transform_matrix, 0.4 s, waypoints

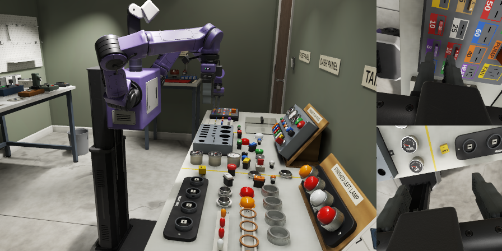R 430 -310 304, 0 0 -100, 0 -100 0, 94. L 400 534 76, 0 0 -100, 100 0 0, 18. Base. Camera 535 -1384 520, -16 94 -29, 99 17 1
right matrix: 1.000 0.000 0.000 0.430 0.000 -1.000 -0.001 -0.310 0.000 0.001 -1.000 0.304; gripper: 0.094
left matrix: -0.001 1.000 0.000 0.400 1.000 0.001 0.003 0.534 0.003 0.000 -1.000 0.076; gripper: 0.018
base: 0.000 0.000 0.000

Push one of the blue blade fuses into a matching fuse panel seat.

right matrix: 1.000 0.000 0.000 0.430 0.000 -1.000 -0.001 -0.311 0.000 0.001 -1.000 0.304
left matrix: -0.001 1.000 0.000 0.413 1.000 0.001 0.001 0.435 0.001 0.000 -1.000 0.068
